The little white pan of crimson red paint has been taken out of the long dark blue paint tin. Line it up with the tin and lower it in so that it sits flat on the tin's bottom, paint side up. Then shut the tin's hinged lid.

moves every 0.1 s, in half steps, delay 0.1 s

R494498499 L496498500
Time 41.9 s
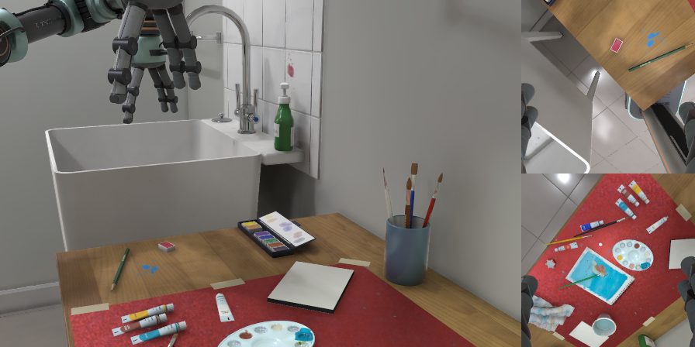C515 R469518420500600500539500592126t500425646i512574647m488574647e392481418 L445544533500600500461500408126t500575645i512426647m488426647e397493596

hold
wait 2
R492500499
hold
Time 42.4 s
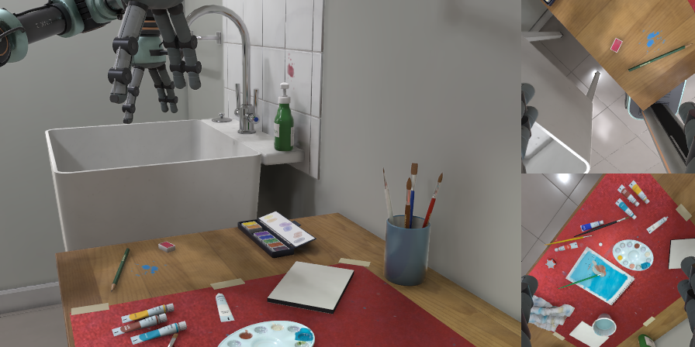C515 R469518420500600500539500592126t500425646i512574647m488574647e392482418 L445544533500600500461500408126t500575645i512426647m488426647e397493596

hold
hold
R494500498
hold
R494494498e500496500 L496494498e497486497
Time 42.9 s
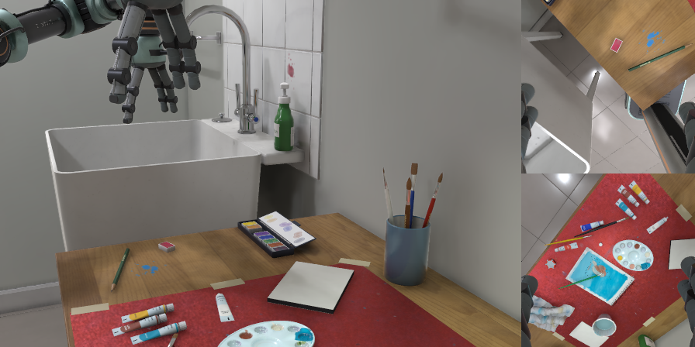C515 R469518420500600500539500592126t500425646i512574647m488574647e392481418 L445544533500600500461500408126t500575645i512426647m488426647e397494596

R494480499e500484500 L496480498e499474497
R492464499e500470500 L496464500e500464500
R492452499e505472498 L496452500e496444498
R494444498e508476497 L496444500e492426494
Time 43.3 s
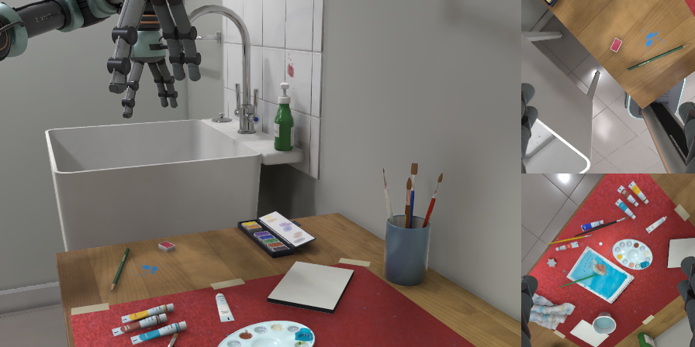C515 R469514420500600500539500592126t500425646i512574647m488574647e392477418 L445540533500600500461500408126t500575645i512426647m488426647e397489596

R494446498e505470498 L496444500e493430495
R494454498e503460499 L498450499e499450497
R494456499e500456500 L498454499e500456500
R496456500e500456500 L497456501e502458501
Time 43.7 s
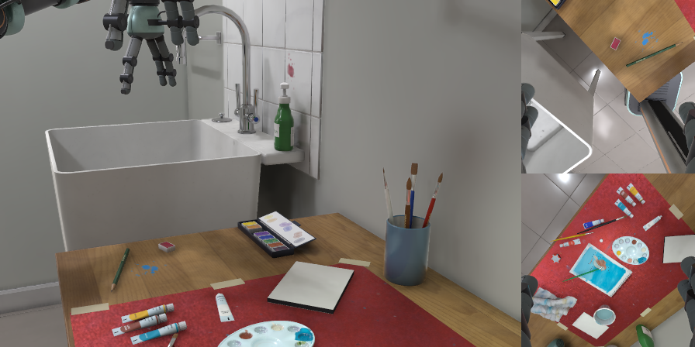C515 R469503420500600500539500592126t500425646i512574647m488574647e393470418 L445528533500600500461500408126t500575645i512426647m488426647e396475595

R494462499e495444502 L496462500e507476503
R494478499e495454502 L496478500e507494503
Re497484501 L496494500
hold
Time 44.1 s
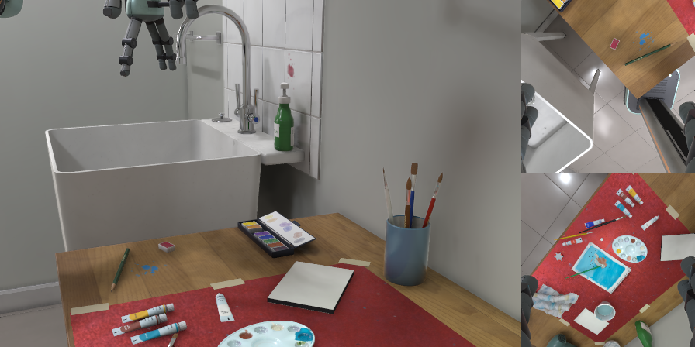C515 R469496420500600500539500592126t500425646i512574647m488574647e392459418 L445521533500600500461500408126t500575645i512426647m488426647e397470596

hold
R493498497
hold
L495502491495500502500t500492500i500509500m500509500
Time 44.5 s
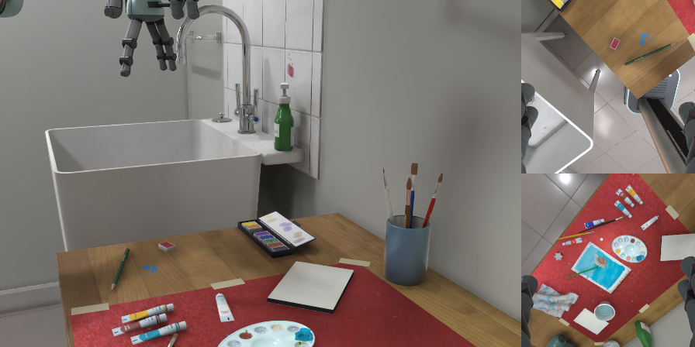C515 R469496420500600500539500592126t500425646i512574647m488574647e392458418 L445521533500600500461500408126t500575645i512426647m488426647e397471596

L496512479487500505500t500488500i500512500m500512500
L499524461475498513500t500489500i500511500m500511500
L500532444464496519500t500491500i500511500m500511500
L498538428451492523500t500493500i500511500m500511500
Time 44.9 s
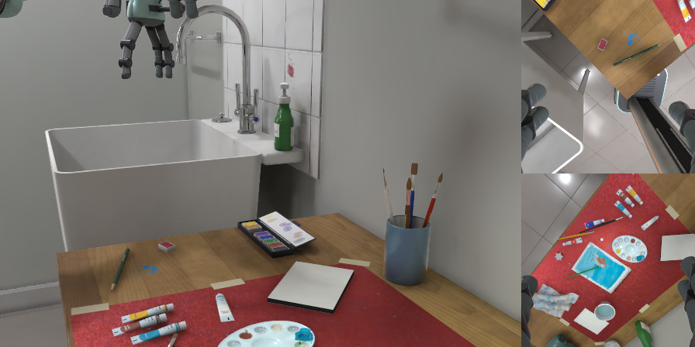C515 R469496420500600500539500592126t500425646i512574647m488574647e392458418 L445524528495599490462489408110t500564646i512437647m488437647e398471596

L495542415443488528500t500494500i500511500m500511500e517556501
L495544411437482532500t500494500i500511500m500511500e513552499
L494540413435476535500t500494500i500511497m500511497e509550499
L493534419435472535500t500493500i500511493m500511493e501566503
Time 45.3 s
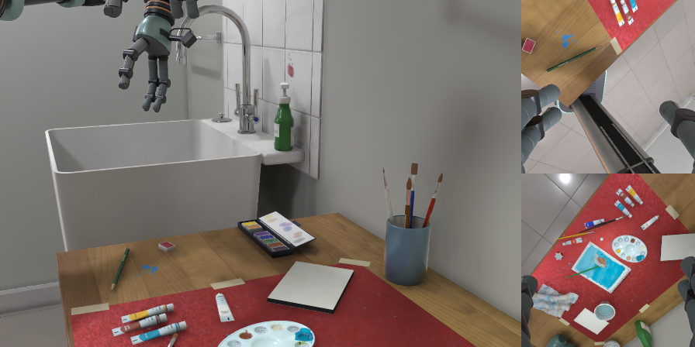C515 R469496420500600500539500592126t500425646i512574647m488574647e392459418 L444534510478584450477446419089t500556646i512450647m488450647e401481596

L495530430440466533500t500492500i500512487m500512487e492590503
L496528442444462535500t500491497i500512486m500512486e479604504
L499526452446458536500t500491494i500511491m500511491
L503524462449454537500t500491491i500510496m500510496
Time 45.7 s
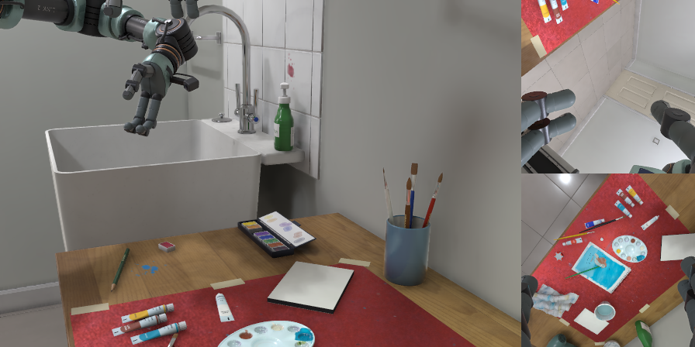C515 R469495420500600500539500592126t500425646i512574647m488574647e392459418 L444540493477545414512414451063t500547646i512467635m488467635e399499596

L506522470453452539500t500490487i500506499m500506499
L509524478457448540500t500489489i500506499m500506499
L511524489462446543500t500491493
L509530495470444546500t500493497
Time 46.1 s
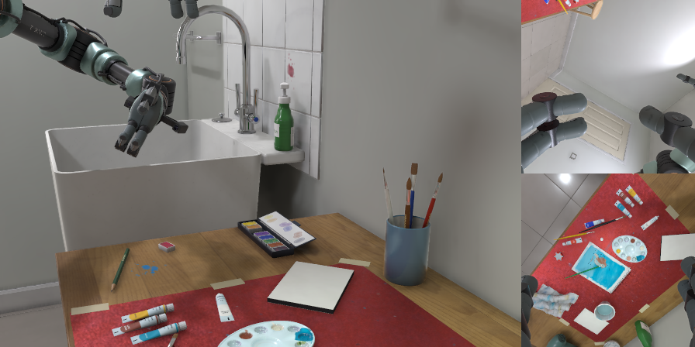C515 R469495420500600500539500592126t500425646i512574647m488574647e392459418 L447545486504508400549413495041t500533632i512476631m488476631e388518596

L504540500477442549500t500494499i500501500m500501500
L498542499485446546500t500495500
L491534496498456536500
L492524494505464528500
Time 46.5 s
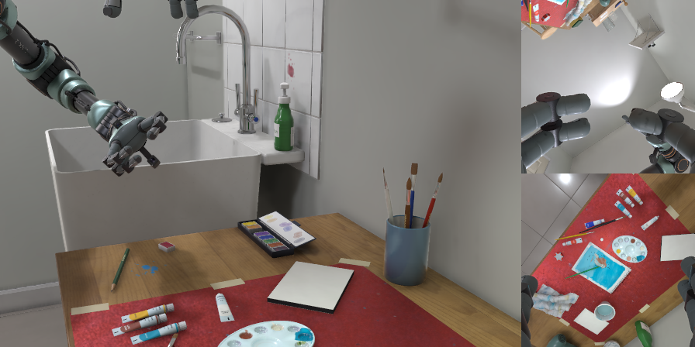C515 R469495420500600500539500592126t500425646i512574647m488574647e392459418 L450553486544498410569436535030t500525629i512478630m488478630e370532593

L495512496509472519500t500499500
L500500500510478513500
L506494502512478514500
L513494510515476515500
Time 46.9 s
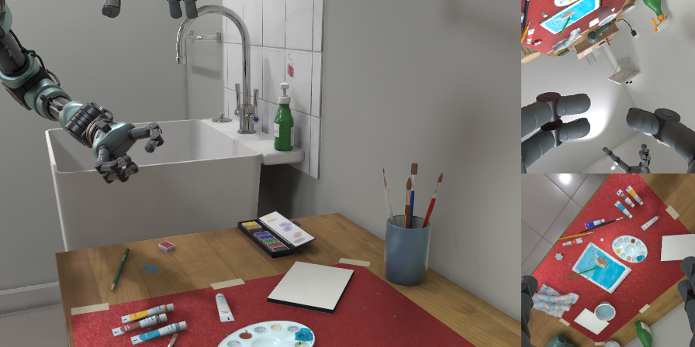C515 R469496420500600500539500592126t500425646i512574647m488574647e392459418 L450557485562511423569446548028t500524629i512478630m488478630e361537590

L523496518519470517500
L528508527524468525500
L524532534527470540500
L519556543530474547500
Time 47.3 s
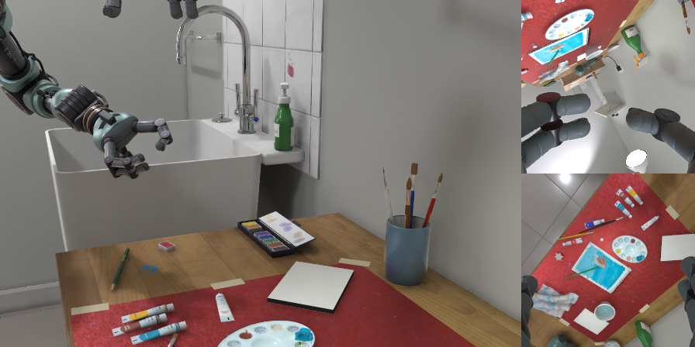C515 R469496420500600500539500592126t500425646i512574647m488574647e392459418 L455558490574531440566449555028t500523629i512478630m488478630e363539588

L517574553532476553500
L512578559532480553500
L507576564530480552500
L503574569530480556500
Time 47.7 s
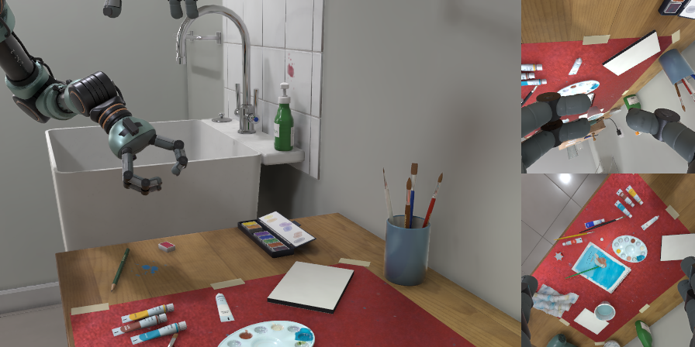C515 R469496420500600500539500592126t500425646i512574647m488574647e392459418 L459573501564568463573462557028t500523629i512478630m488478630e371544583

L494570569530480558500
L485564570528480562500
L478554562524480560500
L477538549518484554500
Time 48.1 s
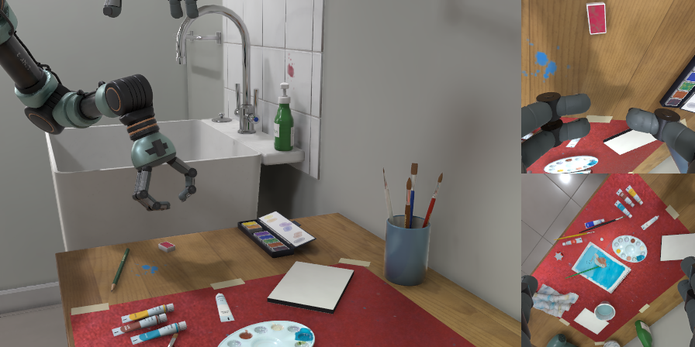C515 R469496420500600500539500592126t500425646i512574647m488574647e392459418 L458590517532594488576482562028t500523629i512478630m488478630e380549575

L477522534512488542500
L482510521508492527500
L490502509506496511500
hold
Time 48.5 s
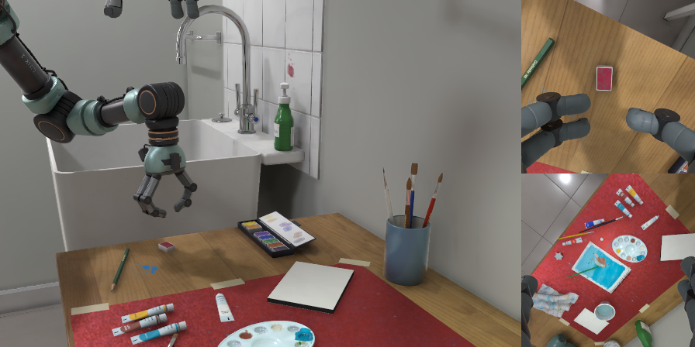C515 R469496420500600500539500592126t500425646i512574647m488574647e392459418 L453596525501600499573500568028t500523629i512478630m488478630e387552568

hold
hold
hold
hold
L496496500
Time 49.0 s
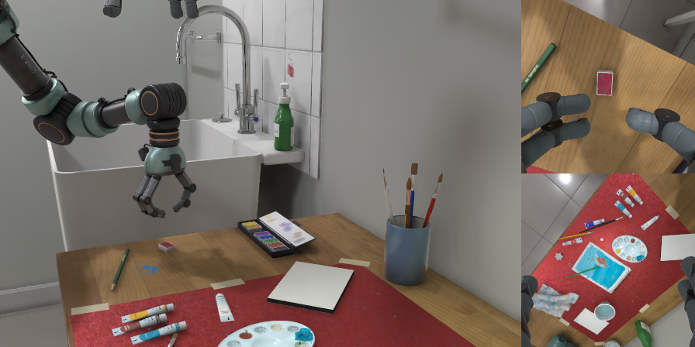C515 R469496420500600500539500592126t500425646i512574647m488574647e392459418 L453596525500600500573500569028t500523629i512478630m488478630e387553567

hold
hold
hold
L494522498
L491546496
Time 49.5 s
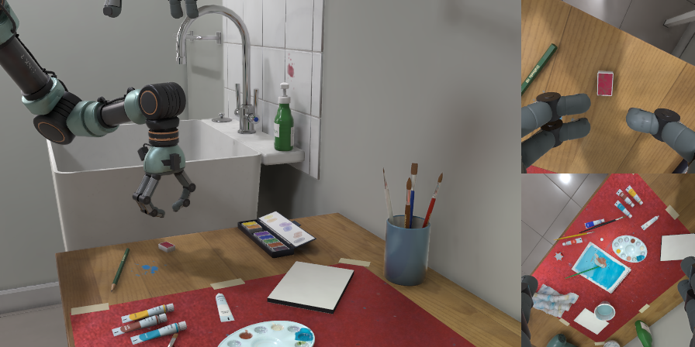C515 R469495420500600500539500592126t500425646i512574647m488574647e392459418 L452596525500600500573500569028t500523629i512478630m488478630e387553568

L491554496
L492546499
L494526498
L496506498
